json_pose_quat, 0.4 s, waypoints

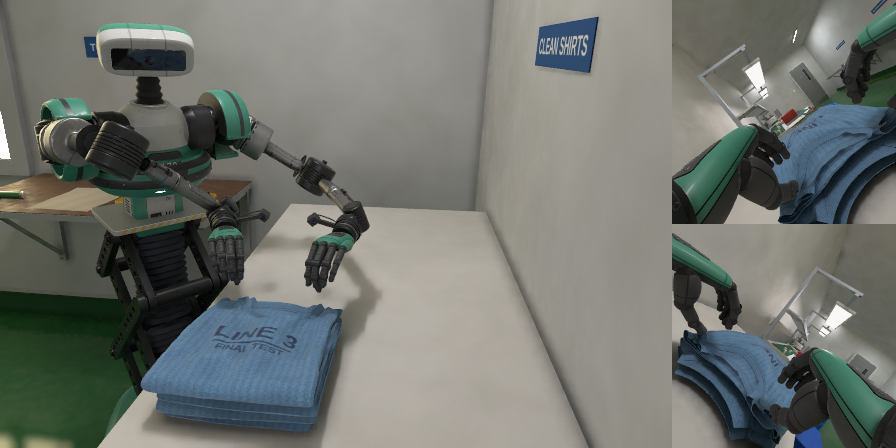R 442 -4 112, 55 -26 -79, 72 -34 61, 31, tips 15 24 124, 21 70 126, 4 70 125, -13 71 122, -27 72 109. L 582 105 112, 27 -55 -79, -36 70 -61, 31, tips 15 -24 124, 21 -70 125, 4 -70 125, -13 -70 122, -28 -73 109. Base. Camera 1367 -512 589, -72 62 -32, 65 76 0
{"right": {"position": [0.442, -0.004, 0.112], "rotation": [0.272, 0.801, 0.506, 0.171], "gripper": 0.031, "thumb": [0.015, 0.024, 0.124], "index": [0.021, 0.070, 0.126], "middle": [0.004, 0.070, 0.125], "ring": [-0.013, 0.071, 0.122], "little": [-0.027, 0.072, 0.109]}, "left": {"position": [0.582, 0.105, 0.112], "rotation": [0.071, -0.218, 0.920, -0.317], "gripper": 0.031, "thumb": [0.015, -0.024, 0.124], "index": [0.021, -0.070, 0.125], "middle": [0.004, -0.070, 0.125], "ring": [-0.013, -0.070, 0.122], "little": [-0.028, -0.073, 0.109]}, "base": [0.000, 0.000, 0.000]}

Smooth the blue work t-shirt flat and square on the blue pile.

{"right": {"rotation": [0.268, 0.802, 0.506, 0.167], "ring": [-0.013, 0.070, 0.122]}, "left": {"position": [0.567, 0.084, 0.109], "rotation": [0.070, -0.214, 0.921, -0.317], "middle": [0.005, -0.071, 0.125]}}
